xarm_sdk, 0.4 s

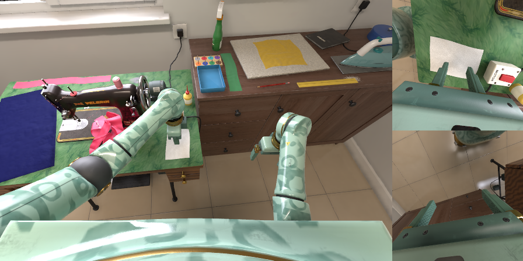R 385 -277 803, 0 0 -100, 0 100 0, 110. L 473 80 811, 0 1 -100, 100 6 0, 43. Base. Head 0 58. Camera 111 0 1435, 53 0 -85, 0 -100 0
right.set_servo_cartesian([385.3, -277.4, 802.9, 180.0, -0.1, -180.0])
right.set_gripper_position(850)
left.set_servo_cartesian([472.9, 79.6, 811.3, 179.8, -0.5, 93.5])
left.set_gripper_position(333)
base.move(0.0, 0.0, 0.0)
head.move(0.0, 58.0)

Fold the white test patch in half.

left.set_servo_cartesian([468.1, 79.4, 802.3, 179.7, -0.6, 93.5])
left.set_gripper_position(287)
head.move(0.0, 57.9)
